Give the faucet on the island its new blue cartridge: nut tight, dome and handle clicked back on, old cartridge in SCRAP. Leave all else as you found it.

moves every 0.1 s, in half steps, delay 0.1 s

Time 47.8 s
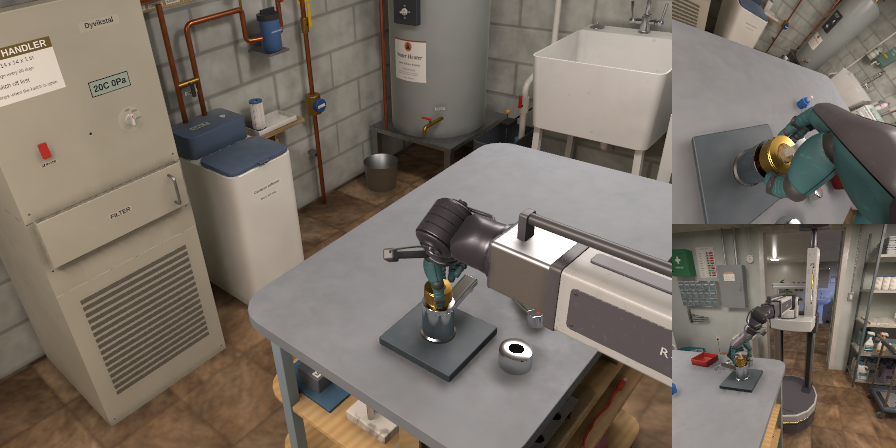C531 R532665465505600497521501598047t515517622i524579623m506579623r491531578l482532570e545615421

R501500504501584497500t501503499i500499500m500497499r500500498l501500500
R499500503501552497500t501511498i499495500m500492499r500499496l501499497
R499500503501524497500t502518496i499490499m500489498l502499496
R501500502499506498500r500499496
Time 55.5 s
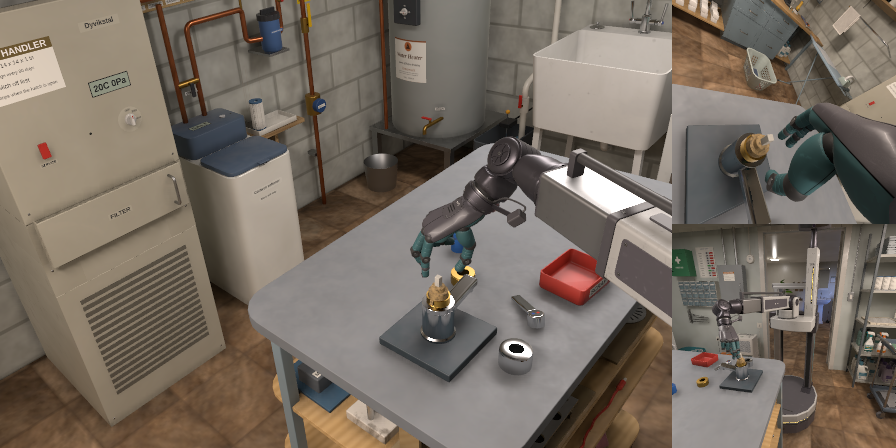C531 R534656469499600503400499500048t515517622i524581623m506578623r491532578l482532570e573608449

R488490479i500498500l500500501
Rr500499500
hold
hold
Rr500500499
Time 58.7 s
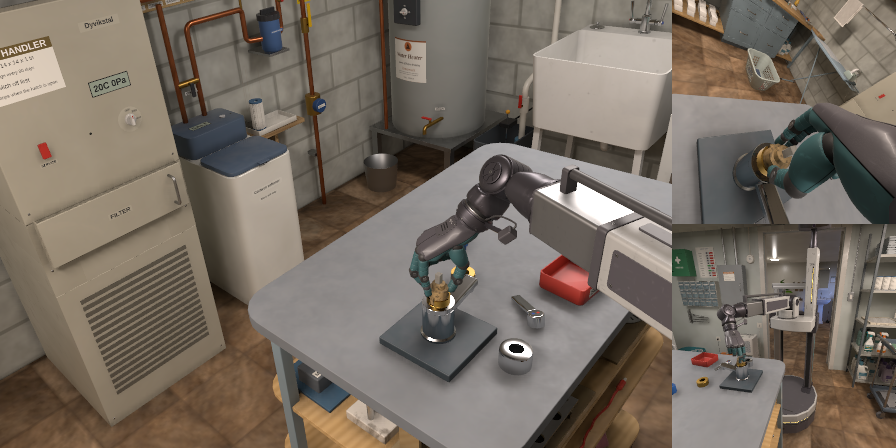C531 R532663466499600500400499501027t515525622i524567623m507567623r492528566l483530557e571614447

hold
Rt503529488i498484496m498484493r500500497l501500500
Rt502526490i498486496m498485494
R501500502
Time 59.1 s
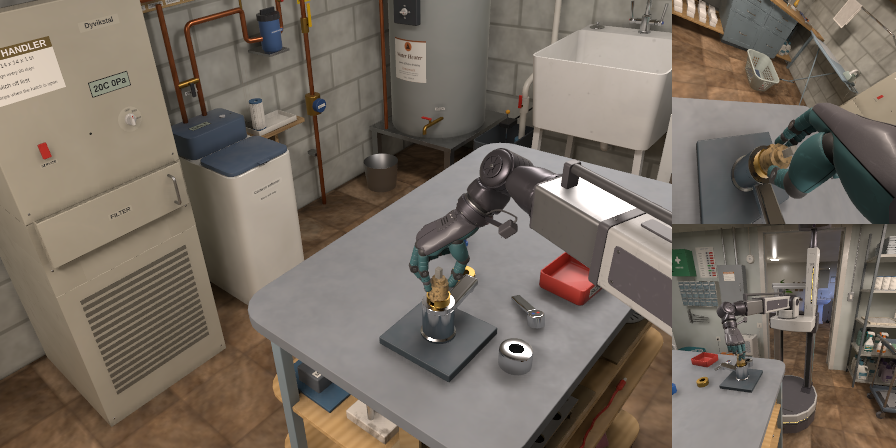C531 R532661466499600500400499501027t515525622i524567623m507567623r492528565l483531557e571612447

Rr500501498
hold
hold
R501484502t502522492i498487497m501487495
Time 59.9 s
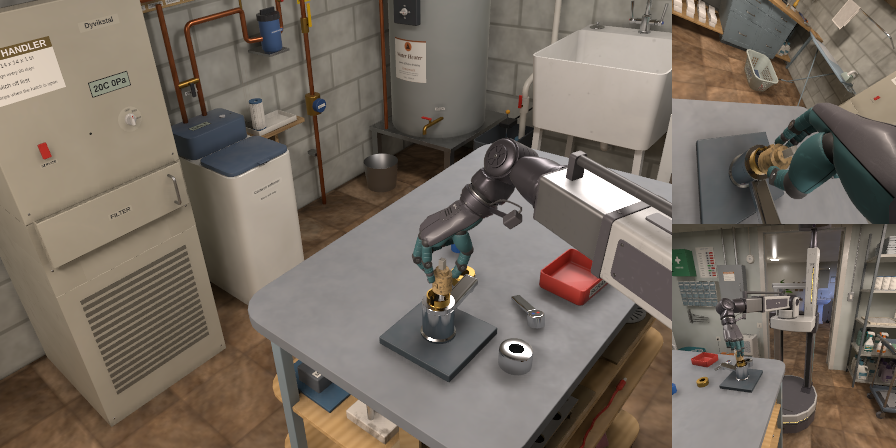C531 R535656467499600502400499501028t515524622i524567623m506567623r492529564l483531556e573608447

R594504536534500511500t501519495i499490498m500490497
R610512542540500514500t501520494m500490496
R615518543542500513500t501521494
R616524548535502510500t501517495i498491498m500491497
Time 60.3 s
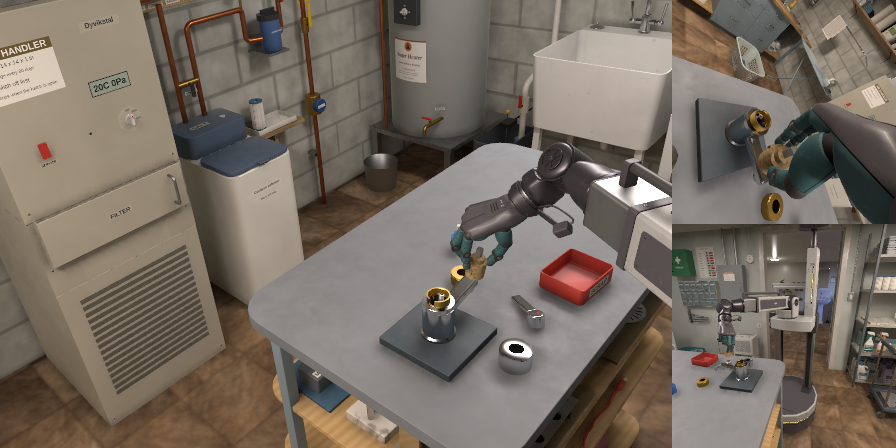C531 R554657475490596525401490499028t515524622i524567623m506567623r492529564l483531556e591611443

R615526551523502506500t501514496i498492498m500492497
R614526552506500501500i499493499m500493498
R612526553489500495500t501515496m500492498
R610528557473502489500t501517495i499491498m500491497
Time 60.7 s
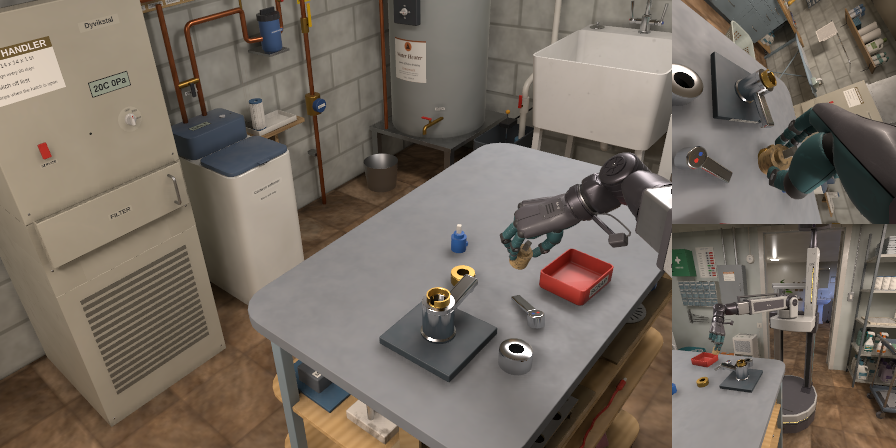C531 R581663487487592536401486498028t515524622i524567623m506567623r492529564l483531556e617618448

R608530558464502486500t501518495i498490498
R605532557458500484500t501519494m500490496
R598534553458500484500
R575532541469500487500
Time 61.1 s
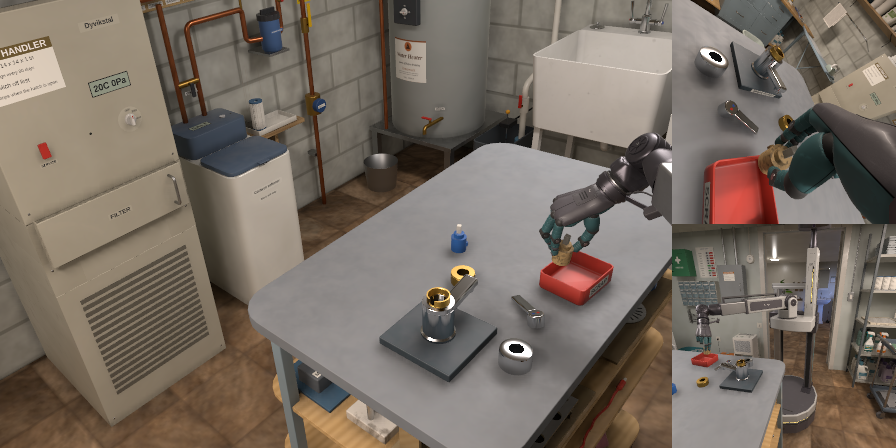C531 R601669496495599513400494501028t515524622i524567623m506567623r492529564l483531556e628619465

R549528527482500491500
R523516513
Rt501513497i499493499m500493498
hold
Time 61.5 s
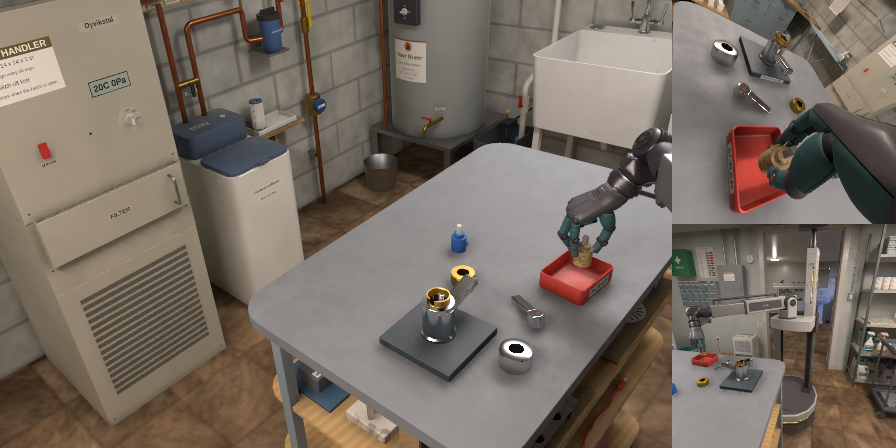C531 R610673500499600502400499501028t515524622i524567623m506567623r492529564l483531556e636622478

Rt501514497
hold
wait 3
R497500499
hold
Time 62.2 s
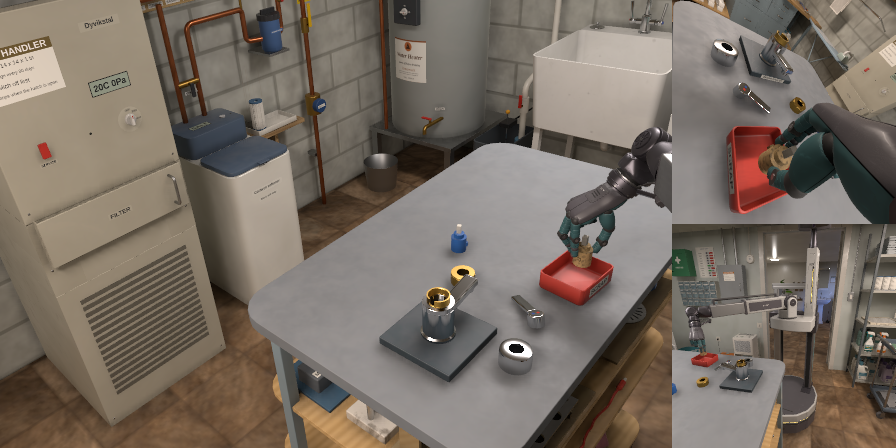C531 R610673500500600502400500501028t515524622i524567623m507567623r492529564l483531556e636622478

hold
hold
R493510500
R487522499
R490534499
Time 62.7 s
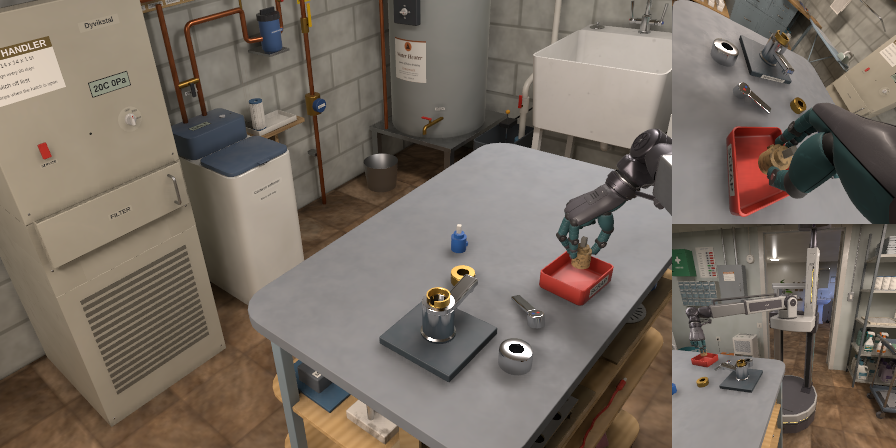C531 R609675500500600502400500501028t515524622i524567623m507567623r492529564l483531556e636623478

R496542501
R500540500
R500534500
R500522500
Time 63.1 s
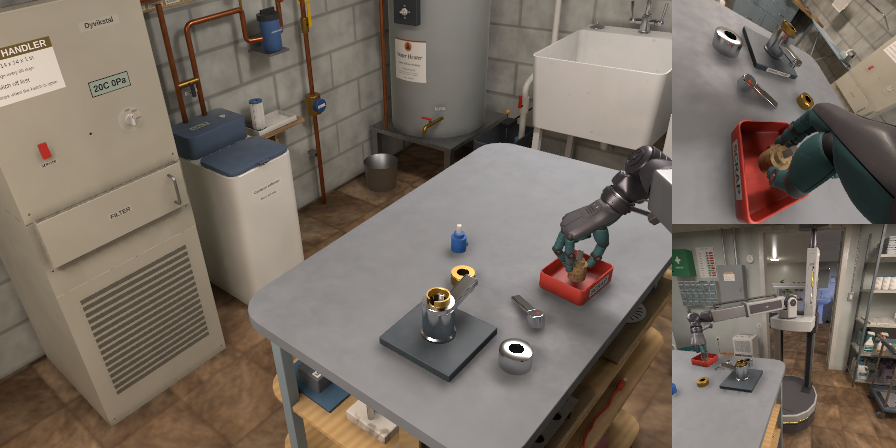C531 R609683500500600502400500501028t515524622i524567623m507567623r492529564l483531556e635630478

R498514501t501511497i499495499m500494498
R498508501t500504499i500498499m500498499r500500499
R498504501t500499500i500501500m500501500r500500501l500500501
Rr499500500l499500500
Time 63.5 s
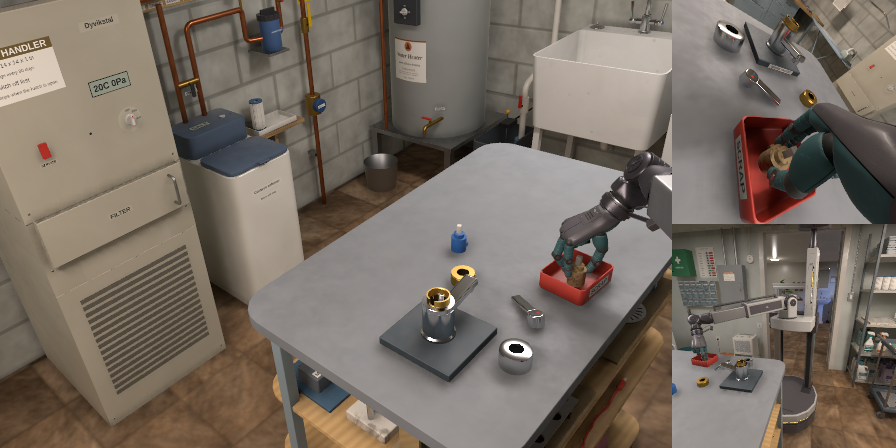C531 R609685500500600502400500501029t515523622i524567623m507568623r492529564l483531556e635633478

Rt500499500i500501500m500501500r500500499l500500499
Rt500499500i500501500m500501500r500500499l501500500
Rt500497500i500503500m500503500l501500500
Rt500494500i500507500m500507500r500500503l500500502
Rt500496500l500500509
Rt500499500m500504500r499501509l500500507
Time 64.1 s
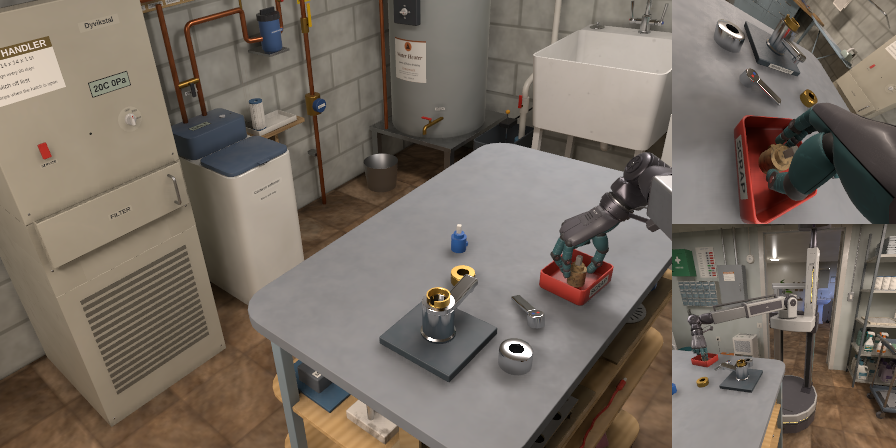C531 R608686500500600502400500501037t515520622i524571623m507572624r492529565l483531556e635633478

R498498501t500502500i500500499m500500499r499501506l499501510
R498482501t501499500i500503500m500502500r499501504
R498462501t501500500i500501500m500500499r500501503
R497448502t500496500i500504500m500504500r500501503l500502503
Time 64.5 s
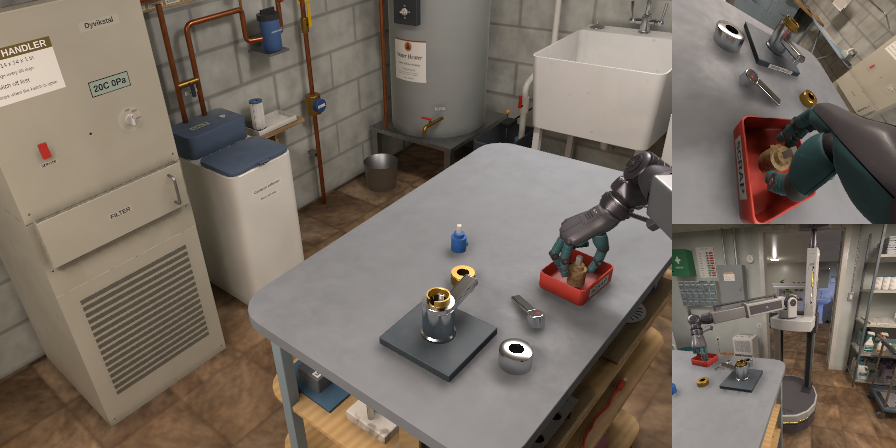C531 R608683500500600502400500501043t515518622i524576623m507576623r492530573l482531566e635630478

R493444507501502502500t500498500r500501503l501501502
R473454521508506502500r500501503l501501502
R448464537518510505500
R423474554530520509500l500500502
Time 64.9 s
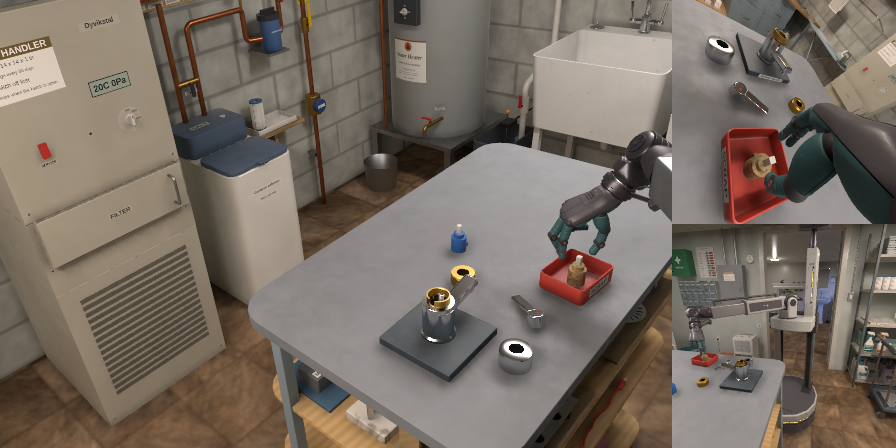C531 R605673503499600506400499504048t515516622i524579623m507579623r492531577l482532569e631622478

R406480565535530513500
R397486573529534514500
R395492577518534512500
R395498580498536508500
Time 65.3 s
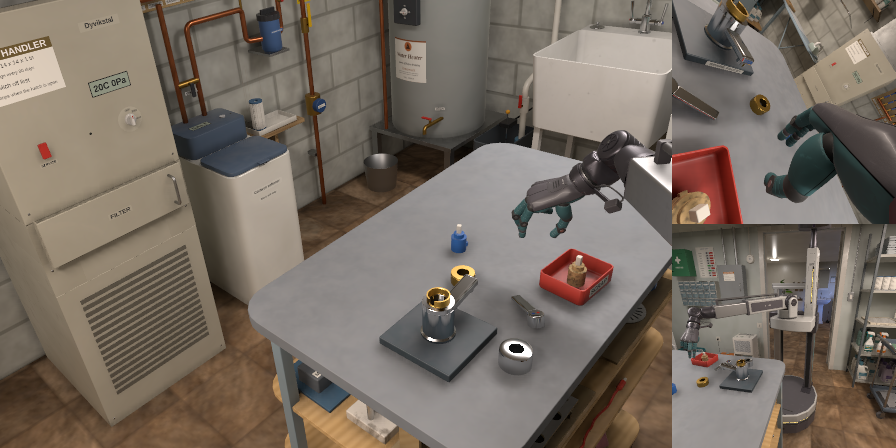C531 R586669517494596526403488523048t515516622i524579623m507579623r492531578l482532570e615622477

R394504583479536504500
R395514584467532501500
R402522580465528497500
R426530559472520497500
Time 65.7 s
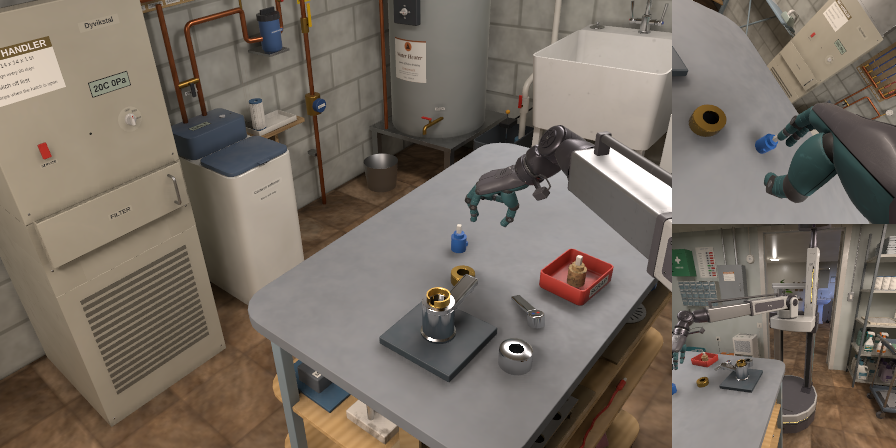C531 R567670531497599514411491544048t515516622i524579623m507579623r492531578l482532570e599622491

R455532537483510497500
R481522515493504500500
hold
R500502500500500500500
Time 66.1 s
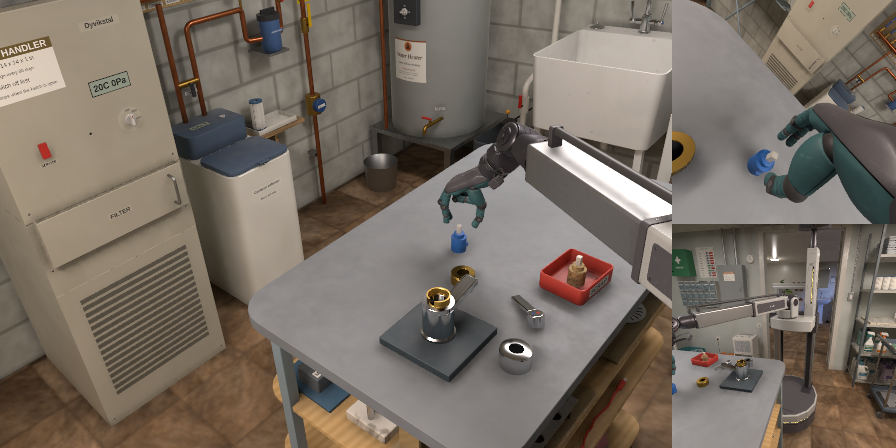C531 R556676539500600499415500553048t515516622i524579623m507579623r492531578l482532570e588625504

hold
hold
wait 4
R502500499
hold
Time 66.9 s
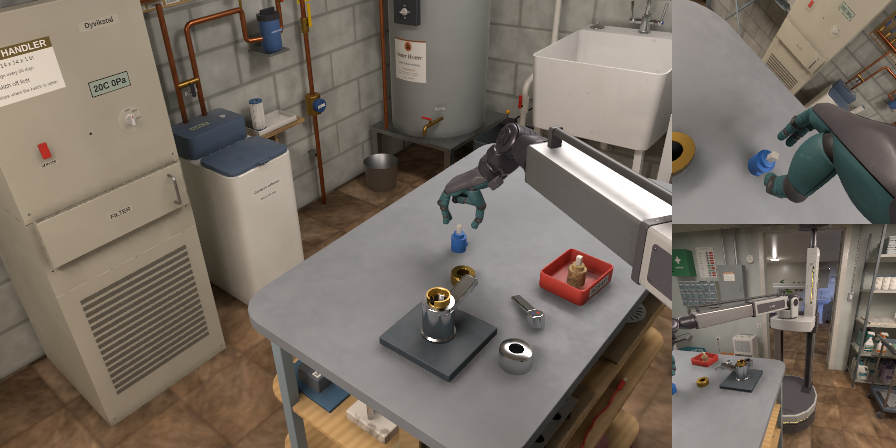C531 R556676539500600499415500553048t515516622i524579623m507579623r492531578l482532570e588625504

hold
hold
R497512499
R494524499t500501500i500498500m500498500
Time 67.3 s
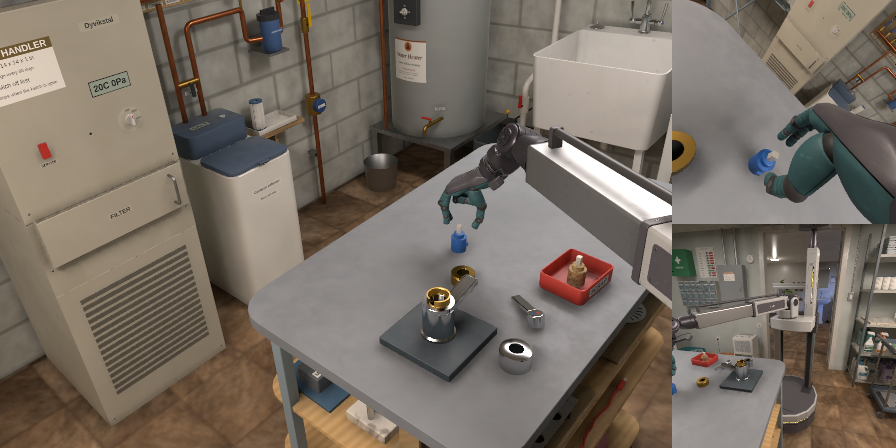C531 R556676539500600499415500553048t515516622i524579623m507579623r492531578l482532570e588625504

R494536499t500505500i500495500m500494500
R496538501t500508500i500491500m500491500
R498534501t500511500i500489500m500489500
R500526500t500509500i500489500m500489500
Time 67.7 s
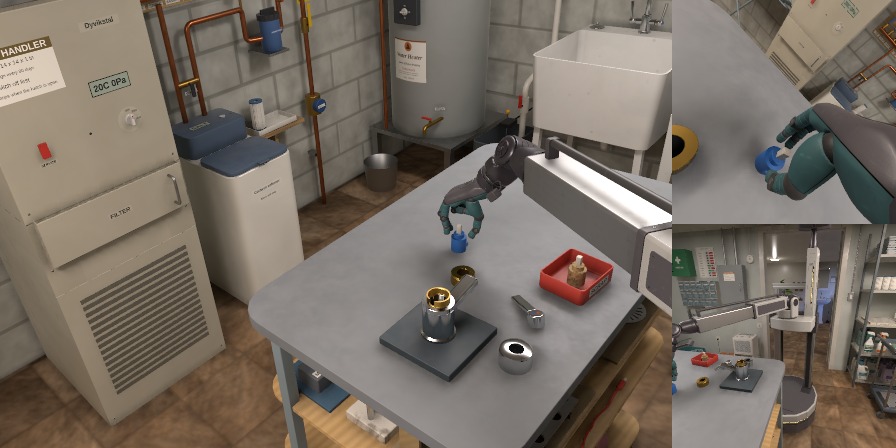C531 R556683539500600499415500553037t515521622i524573623m507573623r492531578l482532570e587630504

R500516500t500509500i500493500m500495500
R500510500t500504498i499498499m500497498
Rt502517494i498494498m499493496r500499496l501500498
Rt503527489i498488497m499487495l502499496
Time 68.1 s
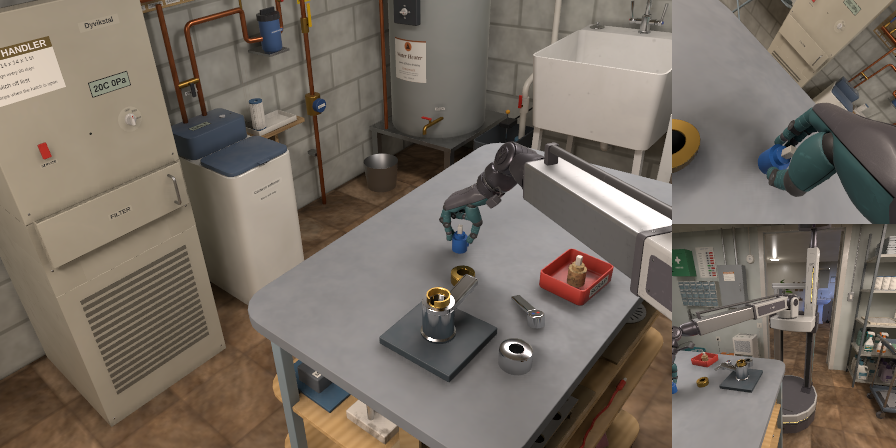C531 R556686539500600499415500553029t515524623i524568623m507568623r492531578l482532570e587634504

Rt504529488i498485496m499485494r500499496
Rt503529489r500499496l502499496
Ri498484496m500485494r500499496l501499496
Rr500499496
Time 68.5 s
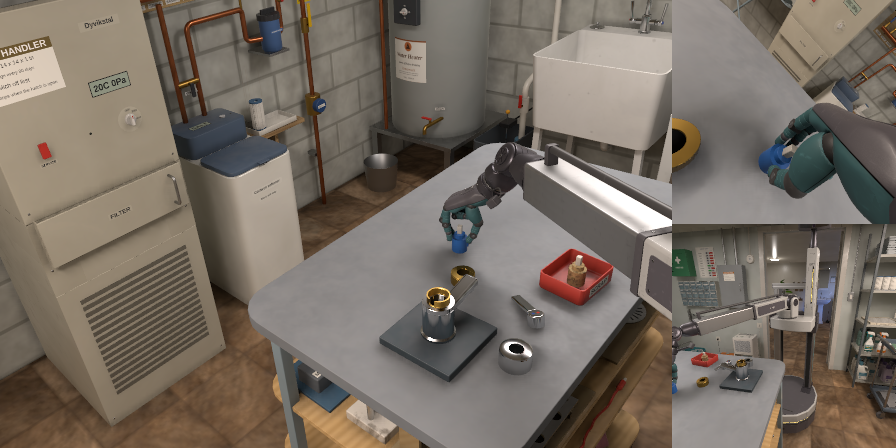C531 R556686539500600499415500553027t515526622i524567623m506568622r492530574l483531565e587634504

Ri498485496r500499496l501499496
Rr500499496l501500496
R498500501
R499488498502500499500r500499496
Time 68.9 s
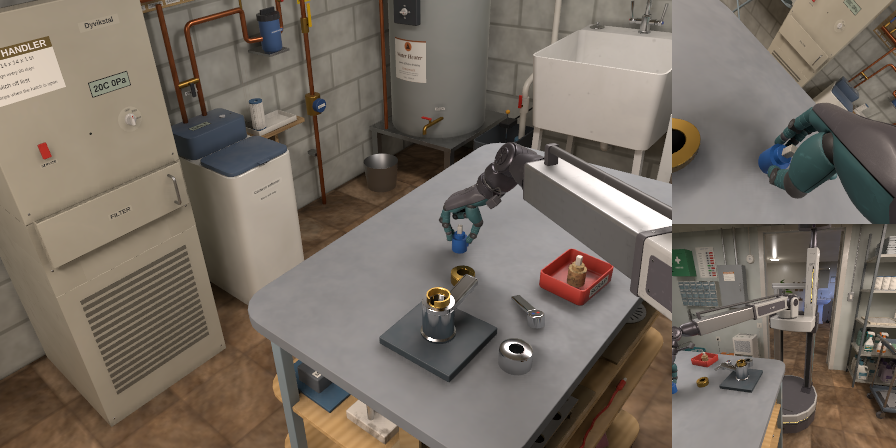C531 R556686539500600499415500553027t515525622i524567623m507568622r492529569l484530560e587634504

R497472492503502501500r500499496l500501498
R492456469511510505500
R483452446519522511500
R479452425526542517500t504529488m499485495r500500497l500500499
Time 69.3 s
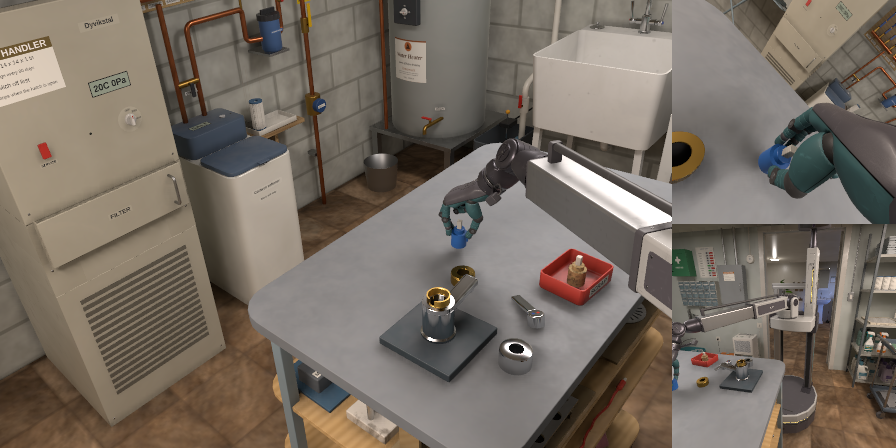C531 R554680535498600505418495557027t515525622i524567623m507568622r492528566l483531558e587630499

R479456418528558524500
R477460415526566528500
R478464416523568531500
R478466423516564531500
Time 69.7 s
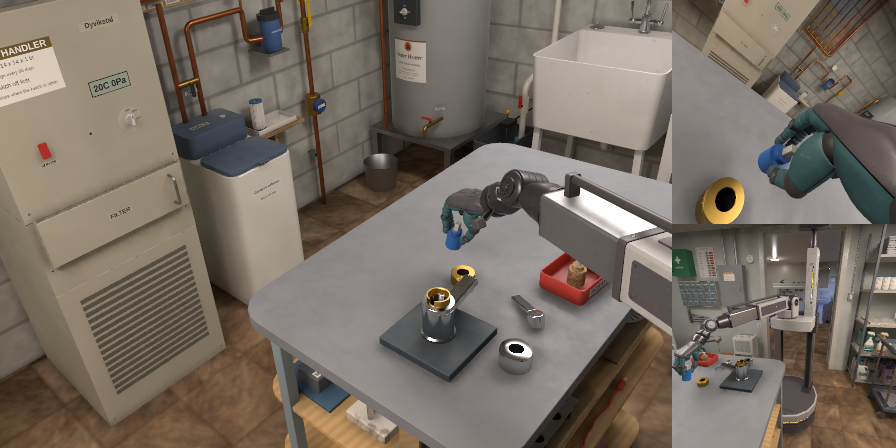C531 R550671519487596526451471582027t515526622i524568623m507568623r492528564l483531556e582629466

R475470430507558529500
R472472430499556527500
R471470423491564526500
R473466420481572522500
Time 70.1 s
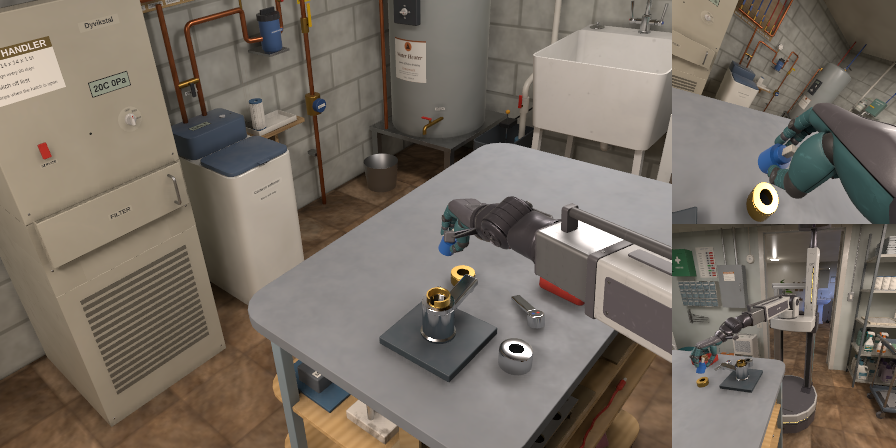C531 R544664503482591537496462592027t515526622i524568623m507568623r492528564l483531556e572628440

R474466421472574516500
R472470422465572509500
R472474425461570502500
R469478425457568497500
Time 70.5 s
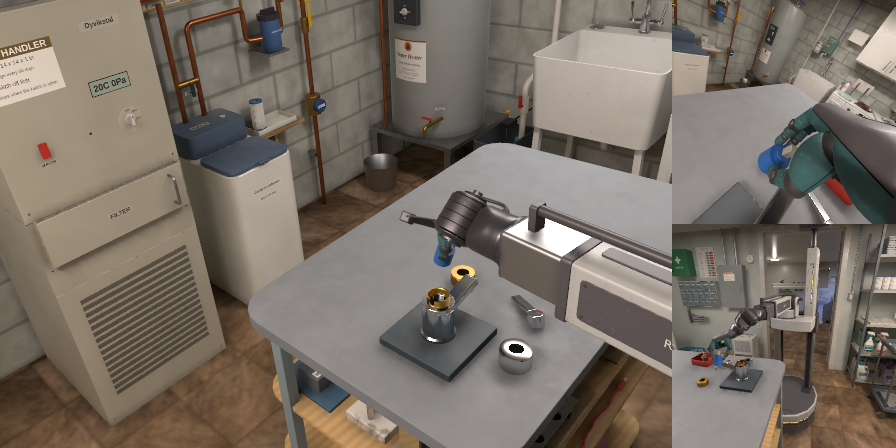C531 R539658486488596527547482587027t515526622i524568623m507568623r492528564l483531556e554617428

R467482418457564493500
R471492423463550488500
R478506442474528491500
R487514466484512494500
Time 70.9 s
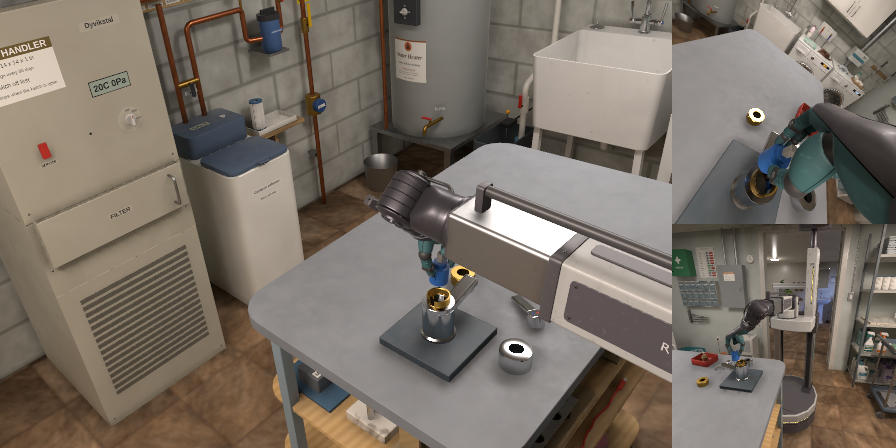C531 R533655469498600505577498564027t515526622i524568623m507568623r492528564l483531556e535608428

hold
R499504498
R501500502497500499500
hold
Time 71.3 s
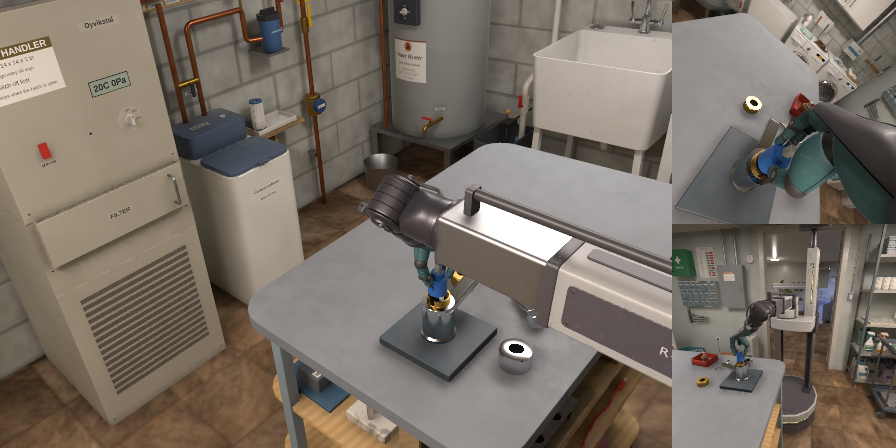C531 R532657466500600501579500562027t515526622i524568623m507568623r492528564l483531556e531609428

hold
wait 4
R499502503501502497500
R501504502499504496500
R501506502
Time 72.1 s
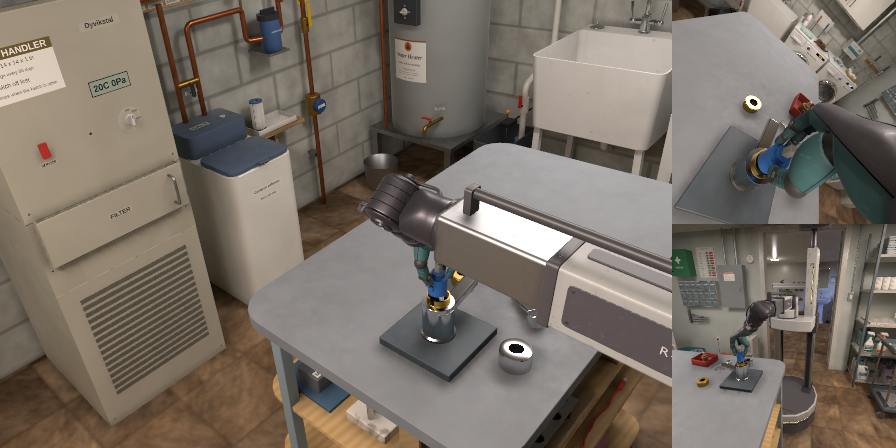C531 R532657466501600500579499561027t515526622i524568623m507568623r492528564l483531556e530609429

R501508502499500498500
R501510502
R501512502
hold
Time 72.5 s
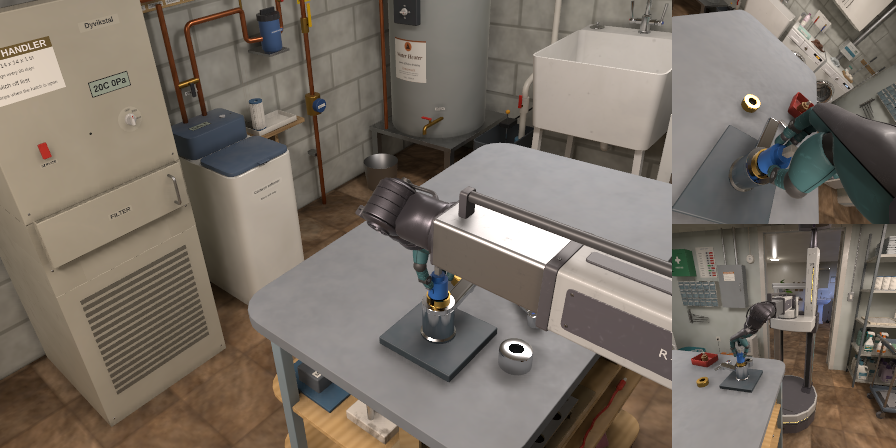C531 R532659466502600500579498561027t515526622i524568623m507568623r492528564l483531556e529610429

hold
hold
R501508502
R501516502
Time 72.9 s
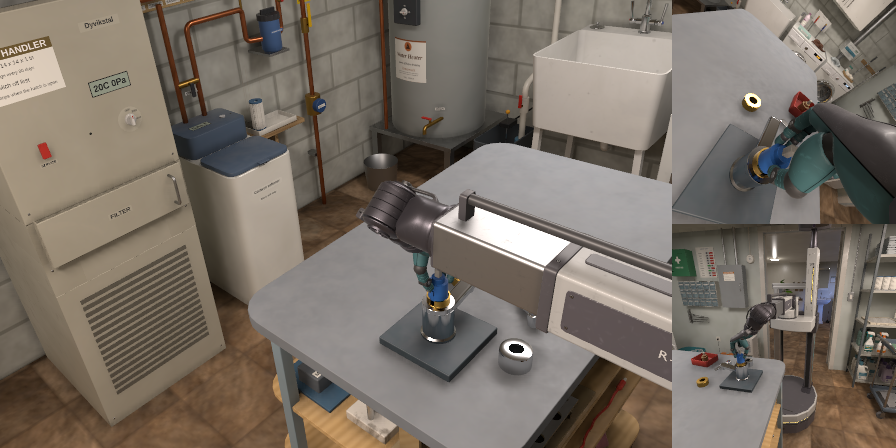C531 R532660466502600500579498561027t515526622i524568623m507568623r492528564l483531556e530611429

R501520502
R501518502
R501518502
R499522503t503528489i497484496m499484493r499501499
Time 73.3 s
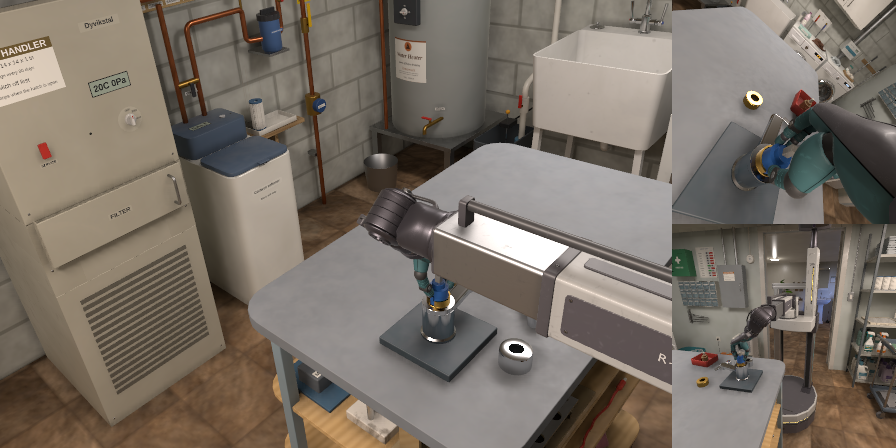C531 R532663466502600500579498561027t515526621i524568623m507568623r492528564l483531556e530614429

R499520503
R499518503
hold
Rt502521493i498488497m500489496
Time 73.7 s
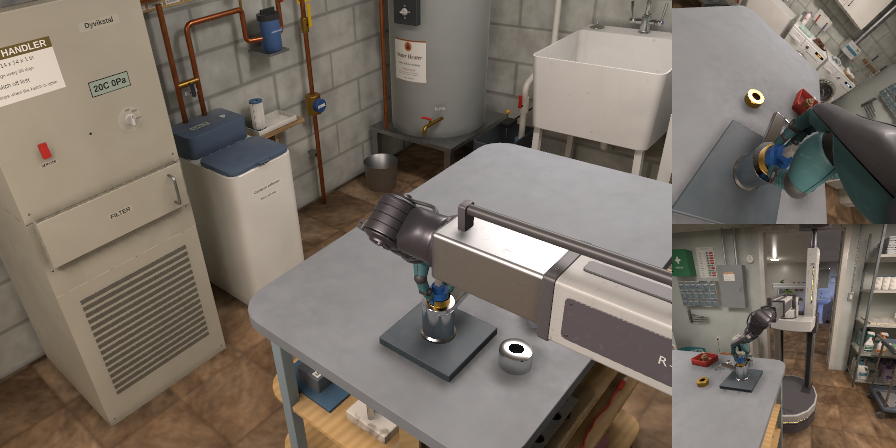C531 R532665466502600500579498561027t515526621i524568623m506567622r492528564l483531556e530616429

R500508500t501507498i499496499m500496499
R500504500t500499500i500501500m500501500r500499500
Rr500499500
Rt500499500i500501500m500501500r500500499
Rr500501500
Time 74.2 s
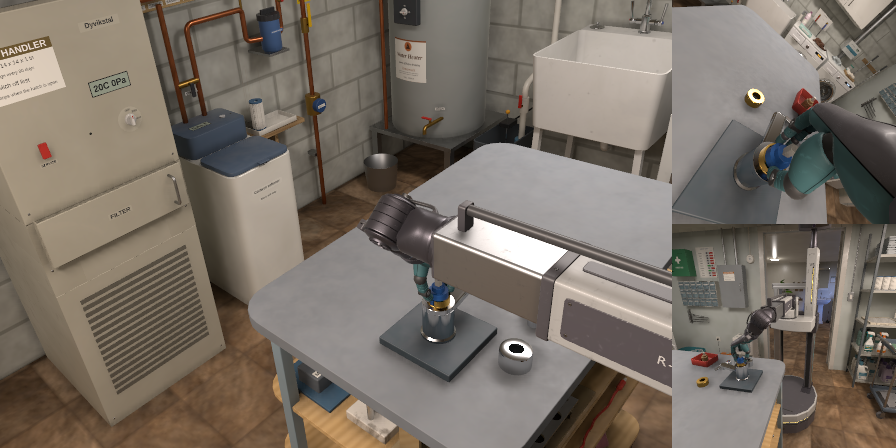C531 R532665466502600500579498561032t515523621i524570623m506570623r492528565l483531556e530616429

Rt500497500i500502500m500503500
Rt500494500i500506500m500507500r500500503l500500503
R499500503i500508500m500508500r499501506l500500508
Rt500497500i500507500m500504500l500500506
R501496502i500502500r500501504l500501509
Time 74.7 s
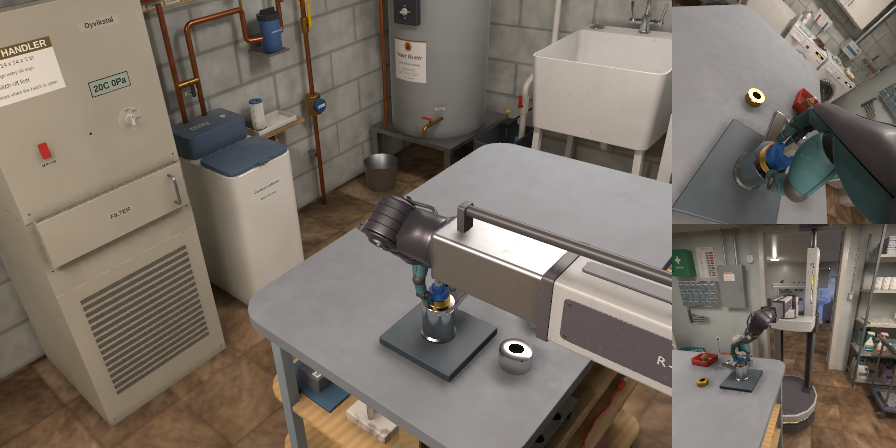C531 R532665466502600500579498561044t515518621i524577623m506577623r492529570l483530562e529616429

R501480502t500497500i500503500m500503500r500502505
R502460503t500493500i500506500m500506500r500502505l500501505
R504446509501498502500t500491500i500509500m500509500r500501503l500502504
R509440521504490502500m500507500r500501503l500501502
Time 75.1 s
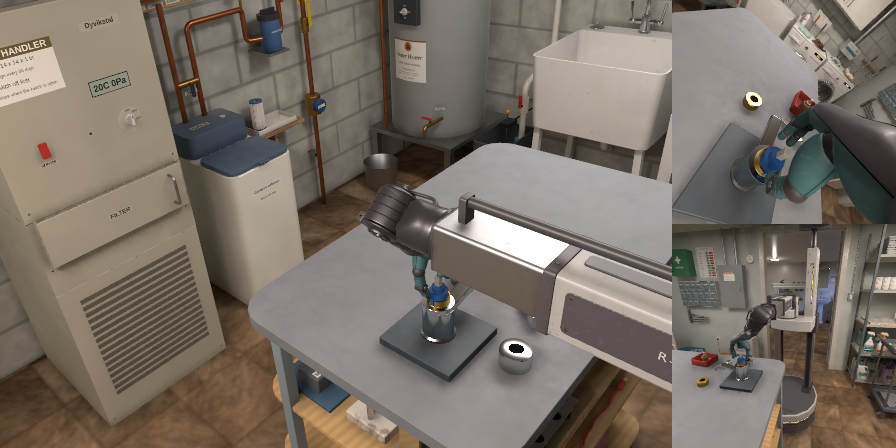C531 R532660466502600500579498561052t515514621i524582623m506581623r492531576l482531567e530612429

R522454543509468503500i500503500l500501502
R532472565517446503500l500500502
R538492575521428503500
R538504578522420500500
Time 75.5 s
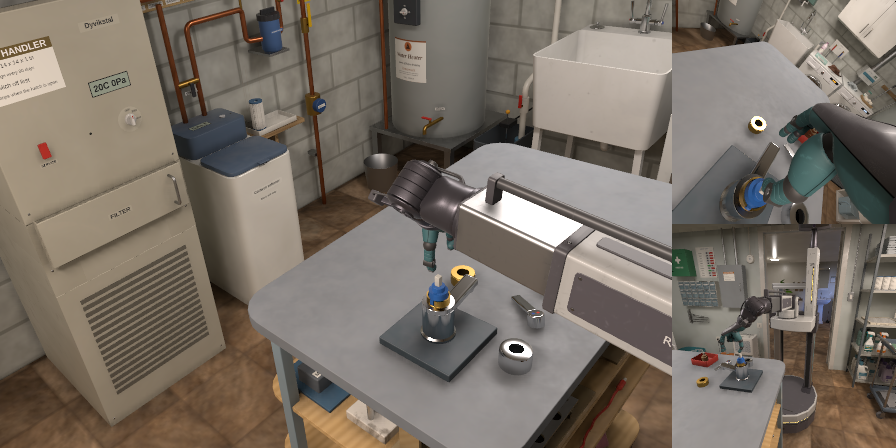C531 R537651476499600508560495580062t515509621i524586623m506586623r492532578l482532570e538605429

R537516577518416495500
R535524575516416492500
R534532573511416488500
R533542572506418484500
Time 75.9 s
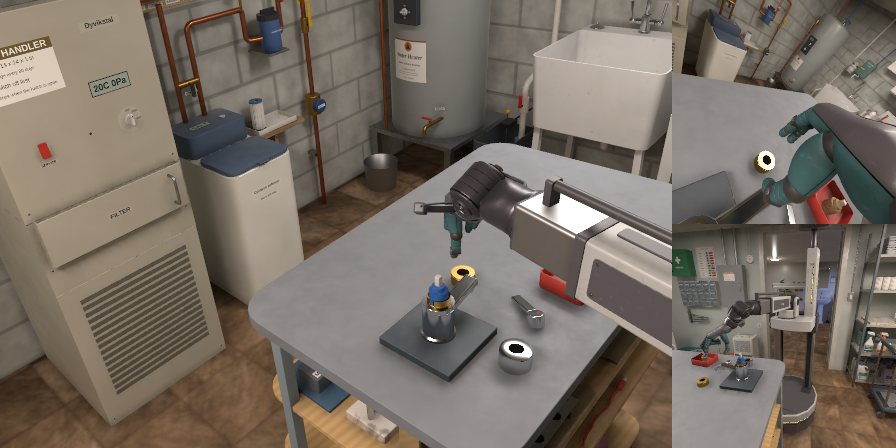C531 R544655492496599517504484599062t515509621i524586623m506586623r492532578l482532570e560610434

R530550567501418483500
R528558560495418482500
R523570552489418481500
R517578544486424483500
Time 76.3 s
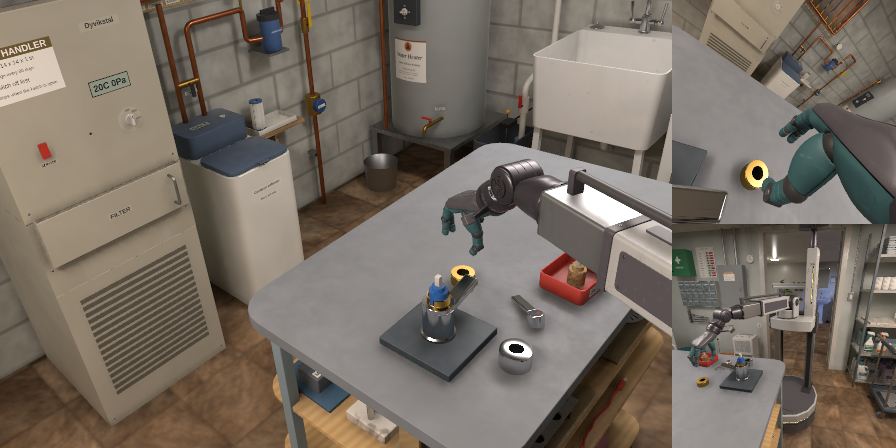C531 R550667505501599512441491580062t515509621i524586623m506586623r492532578l482532570e578619456

R510576529486446490500
R504562514489470495500
R501536504
hold
